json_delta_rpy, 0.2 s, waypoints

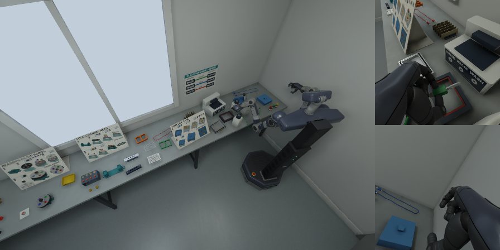R 530 -230 333, 43 28 -86, 87 14 48, 36, tips 15 12 112, 15 82 113, 6 43 74, -10 40 66, -21 39 59. L 492 413 184, 49 0 -87, 17 -98 10, 3, tips 18 -34 106, 19 -58 107, 6 -45 62, -10 -43 56, -22 -42 50. Base. Camera -683 1164 1580, 59 -10 -80, -18 -98 -1

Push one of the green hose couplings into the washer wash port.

{"right": {"position": {"x": -0.1, "y": -0.1, "z": 0.0}, "grip": 0.38, "thumb": {"thumb_x": -0.8, "thumb_y": 0.2, "thumb_z": 0.4}, "index": {"index_x": -0.1, "index_y": 0.1, "index_z": 0.0}, "middle": {"middle_x": 0.0, "middle_y": 0.0, "middle_z": 0.1}, "ring": {"ring_x": 0.0, "ring_y": 0.2, "ring_z": -0.6}, "little": {"little_x": 0.4, "little_y": 0.0, "little_z": -0.1}}, "left": {"position": {"x": 25.7, "y": 21.2, "z": -41.6}, "rotation": {"roll": -2.1, "pitch": 1.4, "yaw": 5.5}, "grip": 0.00, "thumb": {"thumb_x": 2.2, "thumb_y": -18.3, "thumb_z": -10.9}, "index": {"index_x": 2.0, "index_y": 15.4, "index_z": -8.9}, "middle": {"middle_x": 0.0, "middle_y": 0.0, "middle_z": 0.5}, "ring": {"ring_x": -0.5, "ring_y": 0.6, "ring_z": 0.3}, "little": {"little_x": 0.0, "little_y": 1.0, "little_z": 0.0}}, "base": {"forward": -0.1, "left": 0.2, "turn_left": 0.0}}
